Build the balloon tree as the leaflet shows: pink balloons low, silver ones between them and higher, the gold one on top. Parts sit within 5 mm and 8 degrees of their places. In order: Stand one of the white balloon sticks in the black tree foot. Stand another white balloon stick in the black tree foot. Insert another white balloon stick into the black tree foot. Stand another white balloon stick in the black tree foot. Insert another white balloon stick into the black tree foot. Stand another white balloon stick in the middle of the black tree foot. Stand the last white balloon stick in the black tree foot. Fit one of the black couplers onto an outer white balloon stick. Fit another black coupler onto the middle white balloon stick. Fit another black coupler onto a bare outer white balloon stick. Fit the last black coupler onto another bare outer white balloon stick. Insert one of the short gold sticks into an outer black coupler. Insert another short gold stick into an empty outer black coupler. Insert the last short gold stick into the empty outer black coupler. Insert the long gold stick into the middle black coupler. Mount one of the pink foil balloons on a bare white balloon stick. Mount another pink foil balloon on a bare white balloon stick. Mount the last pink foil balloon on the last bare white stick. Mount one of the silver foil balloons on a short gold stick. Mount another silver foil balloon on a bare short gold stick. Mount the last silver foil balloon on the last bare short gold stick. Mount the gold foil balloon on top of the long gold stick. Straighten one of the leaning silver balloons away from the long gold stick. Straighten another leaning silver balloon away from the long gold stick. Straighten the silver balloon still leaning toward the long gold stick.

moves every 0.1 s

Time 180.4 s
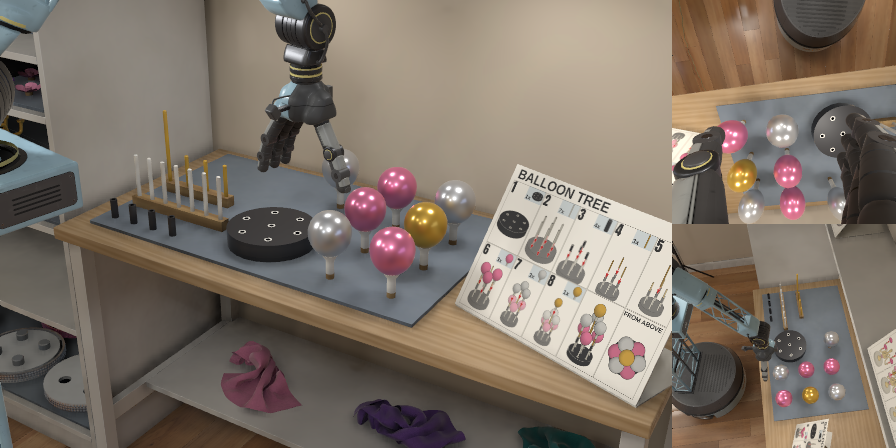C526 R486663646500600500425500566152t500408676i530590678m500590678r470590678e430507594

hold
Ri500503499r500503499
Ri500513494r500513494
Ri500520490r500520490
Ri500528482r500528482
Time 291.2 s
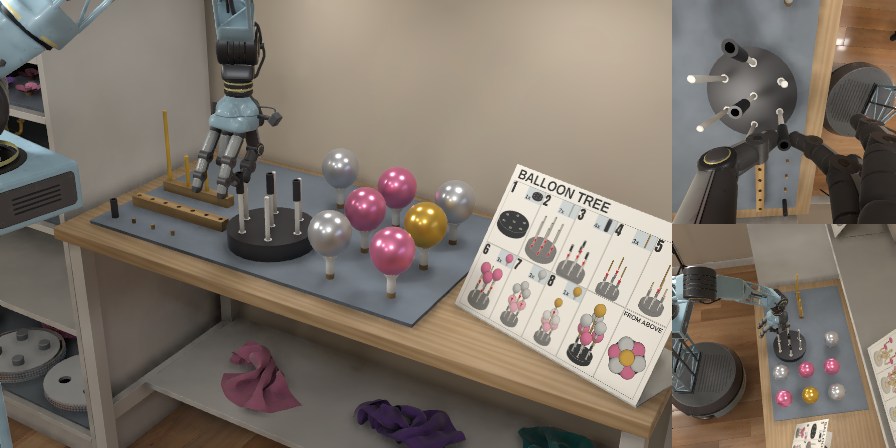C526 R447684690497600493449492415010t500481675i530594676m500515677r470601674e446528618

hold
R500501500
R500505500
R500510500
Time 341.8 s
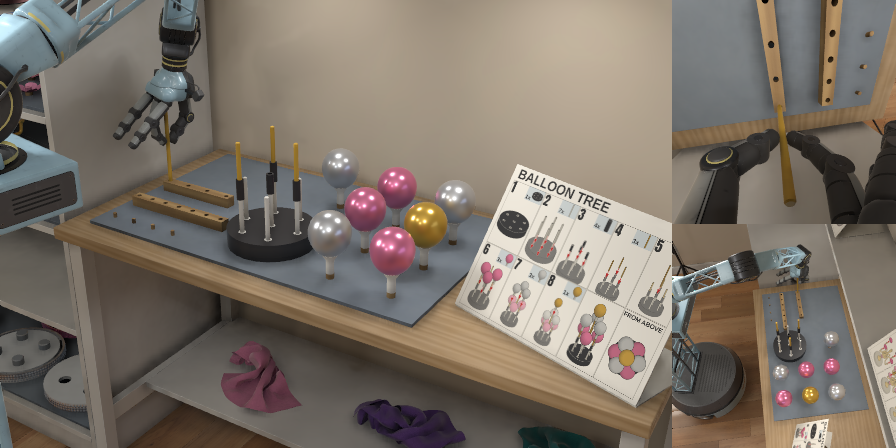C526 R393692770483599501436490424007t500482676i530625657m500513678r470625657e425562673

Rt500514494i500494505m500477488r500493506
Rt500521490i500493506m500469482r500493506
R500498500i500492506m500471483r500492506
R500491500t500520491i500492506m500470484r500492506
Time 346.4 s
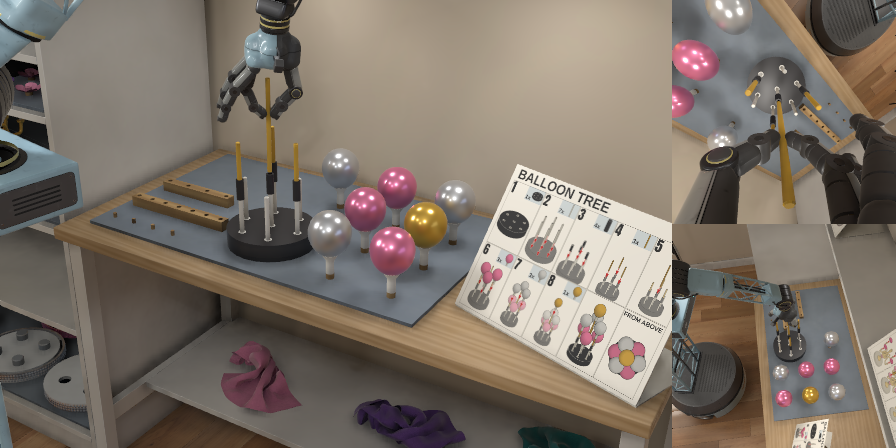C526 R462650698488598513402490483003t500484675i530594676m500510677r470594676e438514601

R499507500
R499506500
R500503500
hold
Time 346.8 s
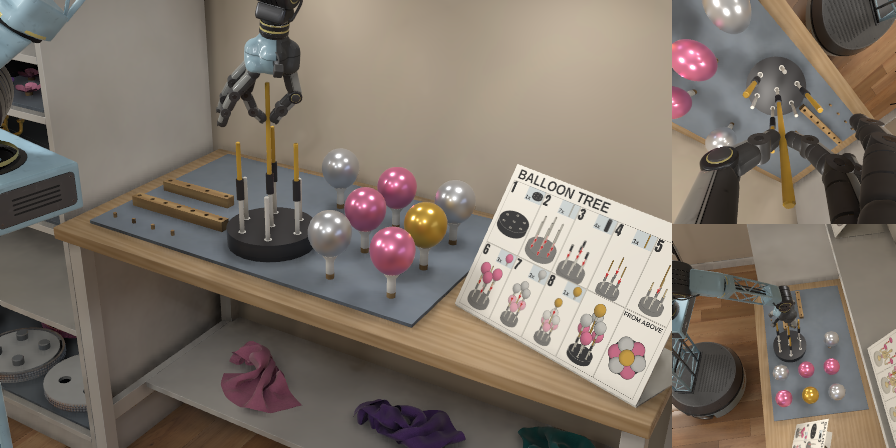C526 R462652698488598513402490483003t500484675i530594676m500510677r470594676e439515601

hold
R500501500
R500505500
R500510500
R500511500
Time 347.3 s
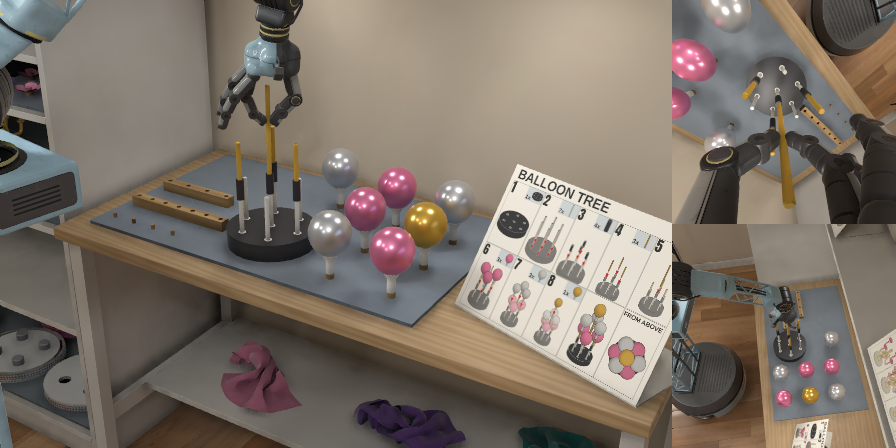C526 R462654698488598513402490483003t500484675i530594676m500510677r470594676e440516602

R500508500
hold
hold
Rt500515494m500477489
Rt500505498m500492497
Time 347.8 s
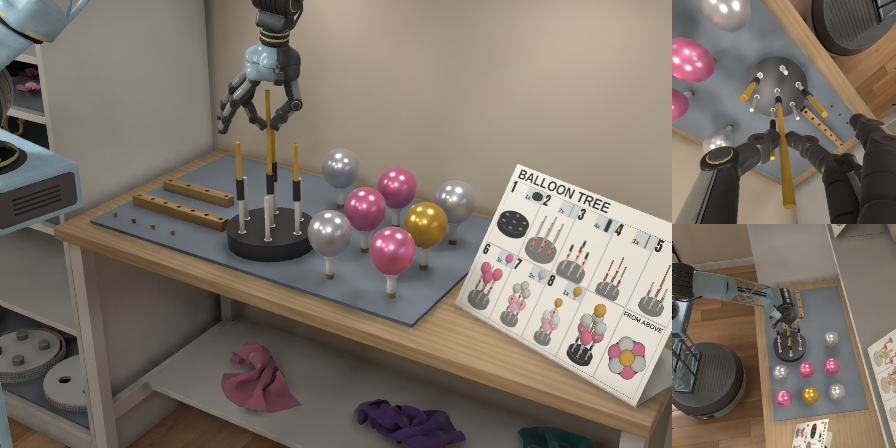C526 R462656698488598513402491483004t500483675i530594676m500511678r470594676e441517603

Rt500499500m500500501
Rm500501500
Rt500499500
Rt500499500m500500499
Rt500497500m500502499
Rt500492500i500510495m500509499r500510495
Rt500487500i500517491m500515500r500517491
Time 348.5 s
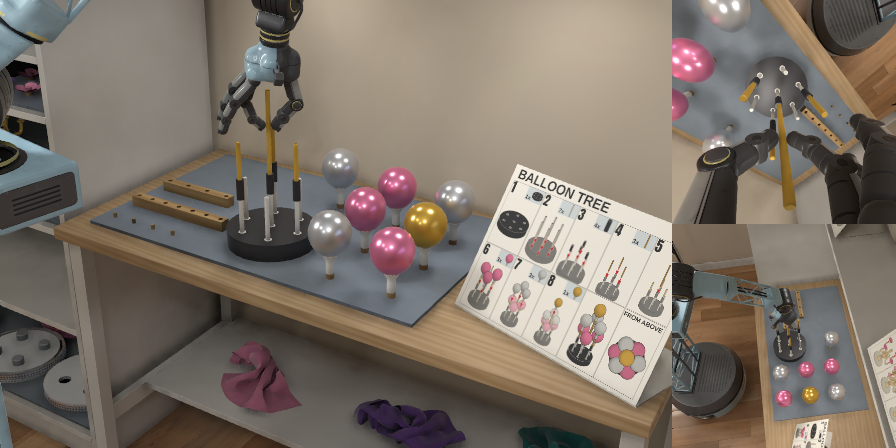C526 R462656698488598513402490483009t500480675i530594676m500513677r470594676e441517603

R500500500t500486501i500517491m500515501r500517491
Rt500487501i500516490m500513501r500516490
Rt500488501i500514490m500511501r500514490
Rt500488500i500512491m500512500r500512491
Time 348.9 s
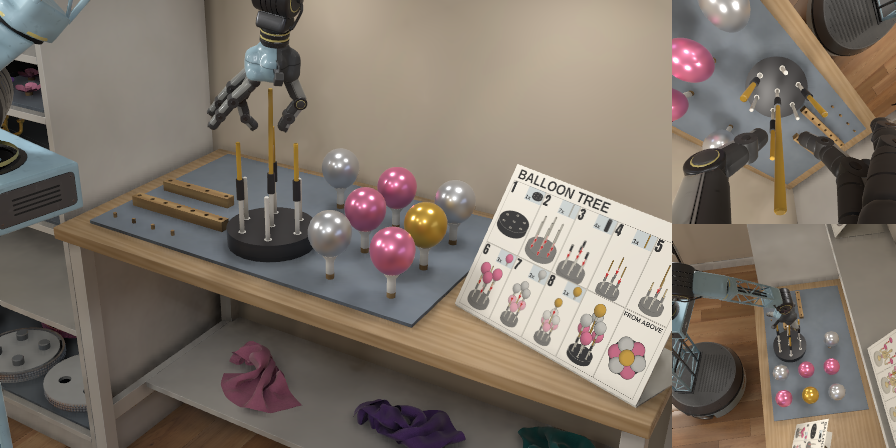C526 R462657698488598513402490483043t500465676i530617664m500531678r470617664e441517603

Rt500487500m500512500
Rt500487500m500512500
Rt500487500i500502498m500512500r500501499
Rt500487500i500501499m500512500
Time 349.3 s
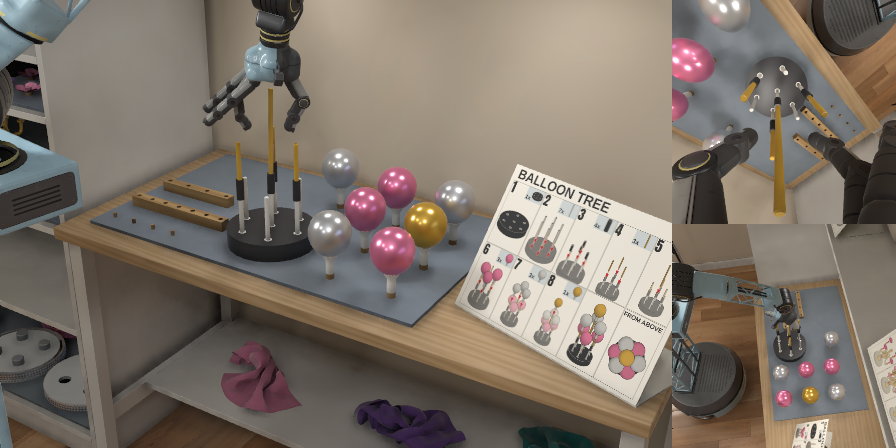C526 R462657698488598513402490483067t500453676i530624658m500543678r470623658e441517603

Rt500487500m500512500
Rt500487500m500512500r500502498
Rt500488500m500511500
Rt500493500
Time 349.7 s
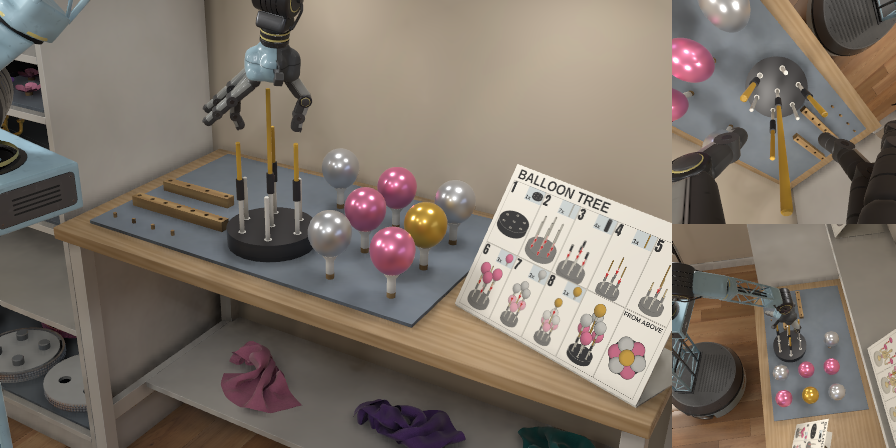C526 R462657698488598513402490483099t500437676i530625657m500559678r470623659e441517603

Rt500497500
hold
Rt500501500
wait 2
R500499500
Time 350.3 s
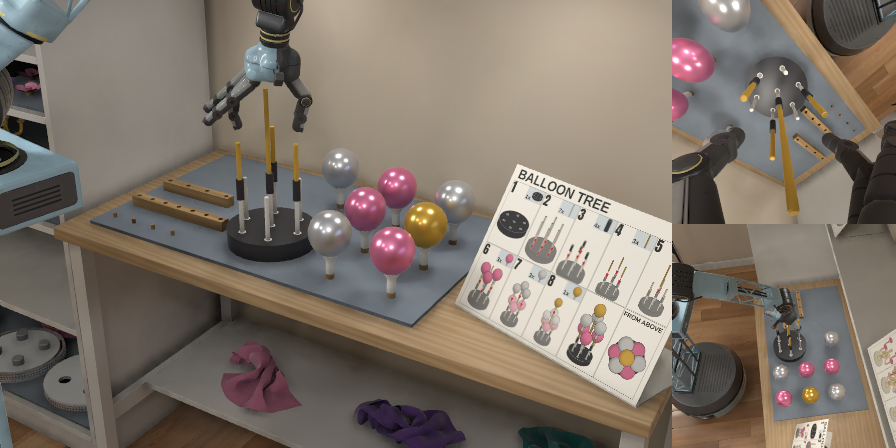C526 R462657698488598513402490483104t500435676i530625657m500563678r470623659e441517603

R500492500
R500484500
R500476500
R500473500
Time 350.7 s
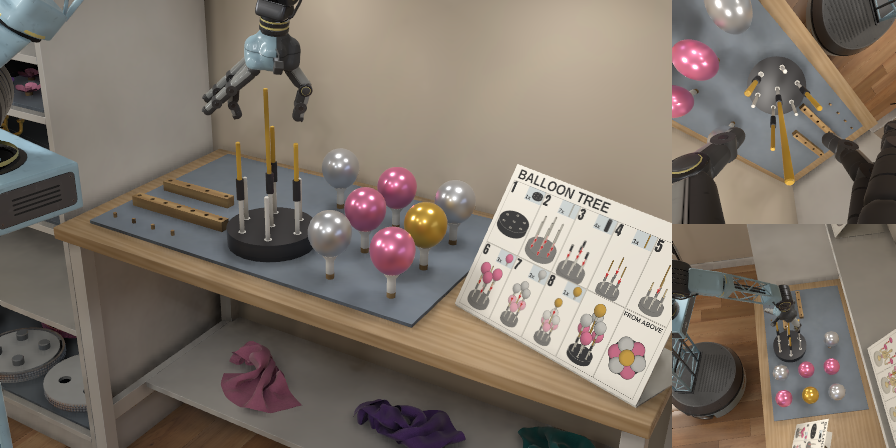C526 R462651698488598513402491483105t500435676i530625657m500563678r470623659e438515601

R500471500500500500500
R500471500
R500472499
R502474499501501500500
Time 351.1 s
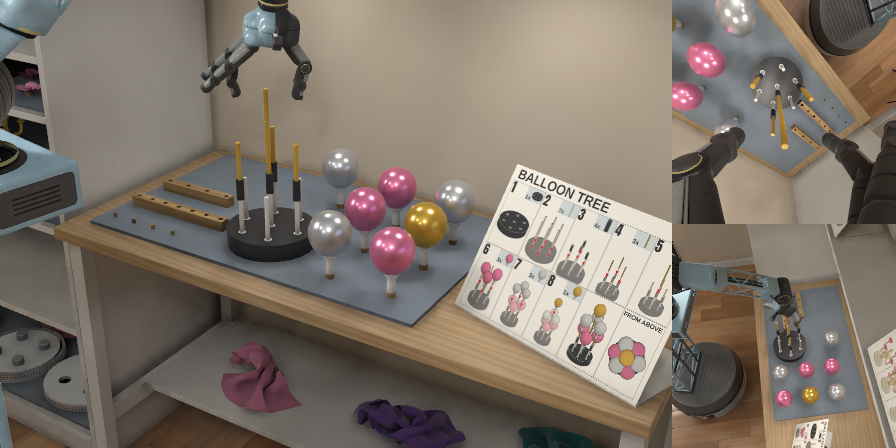C526 R462639698489598513402491483105t500435676i530625657m500563678r470623659e433510597

R512476497503502499500
R523478494505503499500
R536479490506504499500
R545481488507505499500
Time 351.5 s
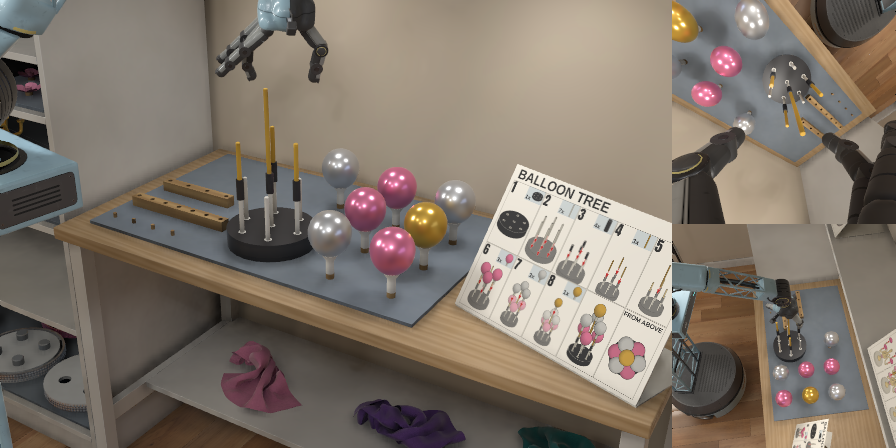C526 R474628695491597520401494487105t500435676i530625657m500563678r470623659e432507591

R550488487507506499500
R552497486508505499500
R550510487508505498500
R547520488507505498500
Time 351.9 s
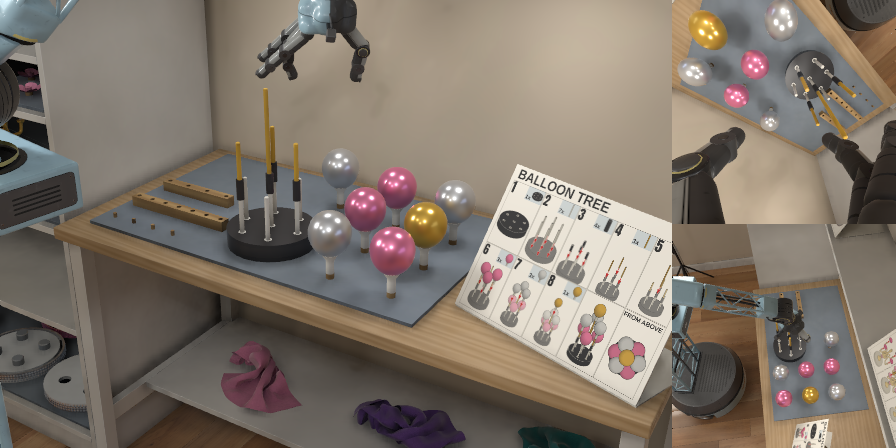C526 R495629691494595531400496494105t500435676i530625657m500563678r470623659e439512583

R540531490506504498500
R535540491505504498500
R527547493504503498500
R521550495504503498500
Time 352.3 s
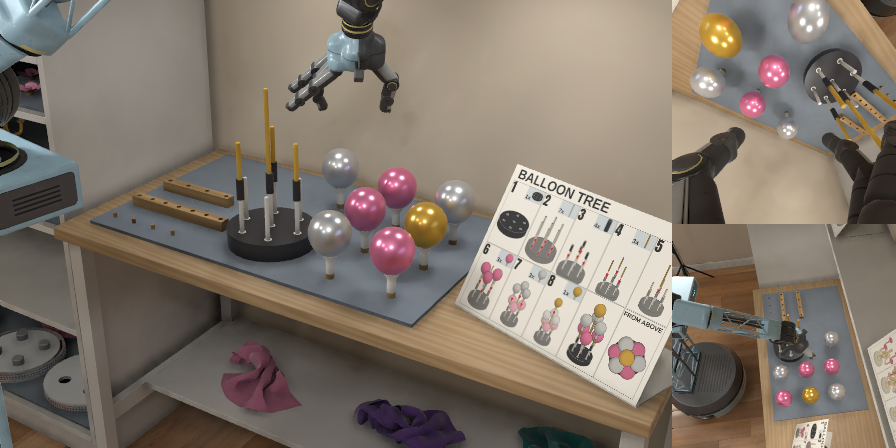C526 R508645688497593538400497499105t500435676i530625657m500563678r470623659e450523580

R515552496503502498500
R511553497503502498500
R508554498
R505553499501501499500
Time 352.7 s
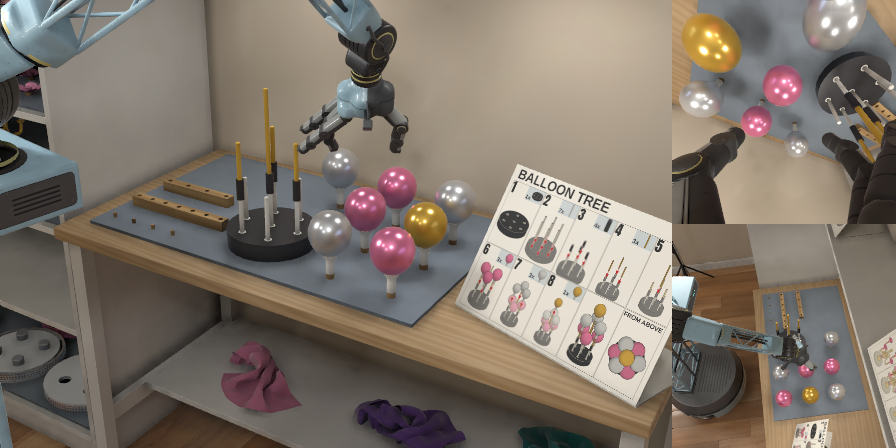C526 R513667687499591541400499501105t500435676i530625657m500563678r470623659e460535580

R503549499501501499500
R502544499
R501536499501501499500
R500528501
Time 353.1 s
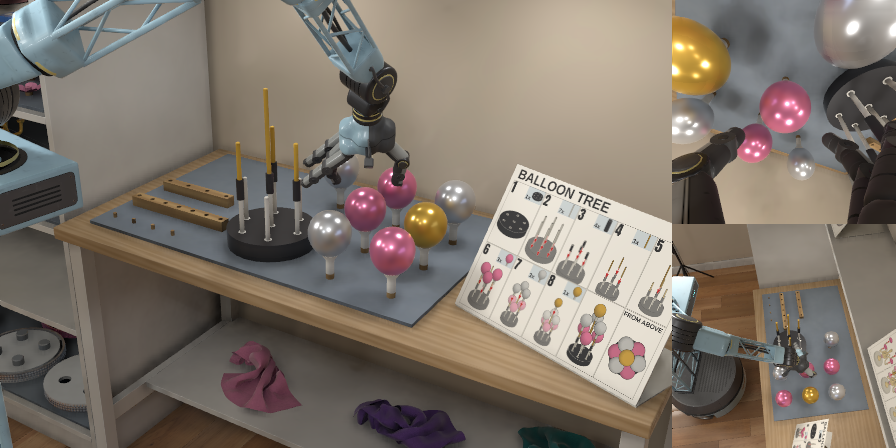C526 R514684687500591542400499502105t500435676i530625657m500563678r470623659e467546582

R499519500
R500512500
R500506500
hold
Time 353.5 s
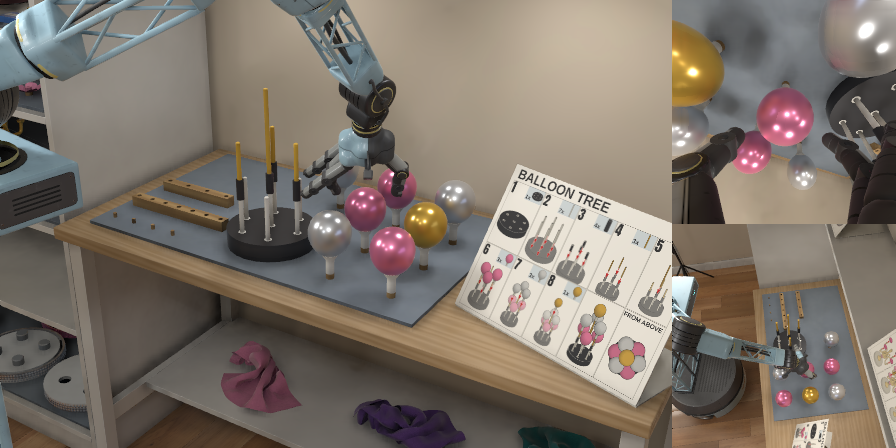C526 R514689687501591542400500502105t500435676i530625657m500563678r470623659e469550583

hold
hold
hold
R500505500t500501500m500499500r500502498
R499511500t500505500m500495500
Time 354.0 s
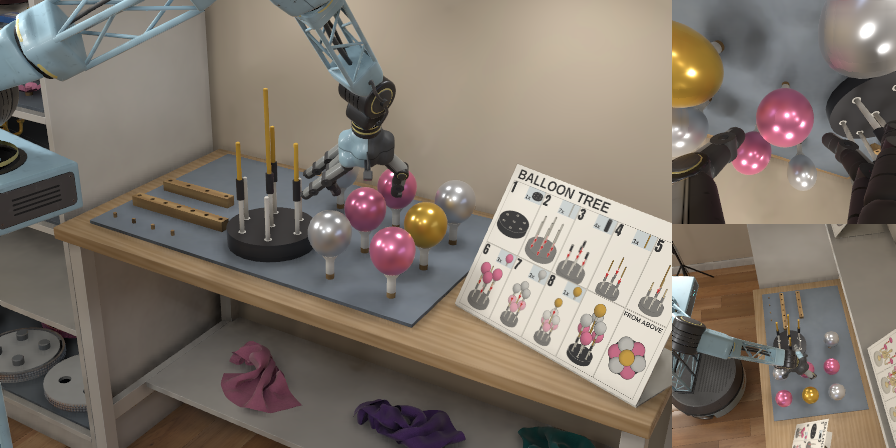C526 R514690687501591542400500502104t500435676i530625657m500563678r470622659e469550583

R499517500t500508500m500492500
R500519500t500503500m500499500
R500518500t500502500i500498502m500496500r500502498
R500515500t500497500i500500499m500499500r500503497
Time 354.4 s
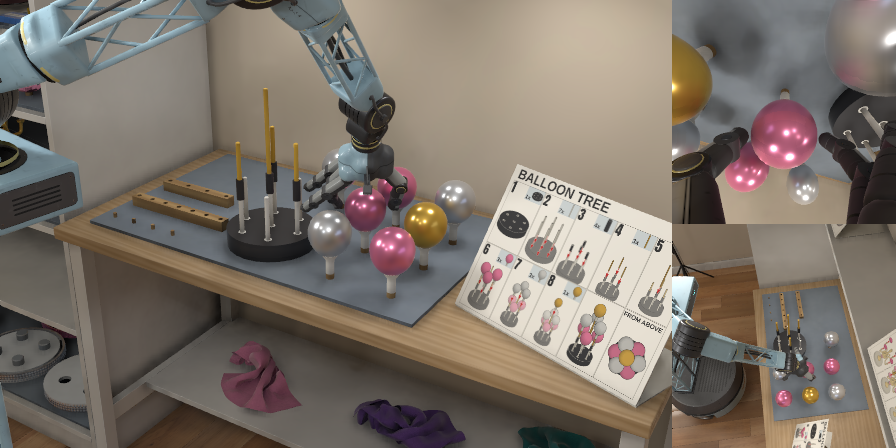C526 R514698687500591542400499502095t500439676i530624657m500558678r470621660e471555585

R500509501t500501500m500495500
R499505500t500503500m500495500
R500503500t500505500i500503497
hold
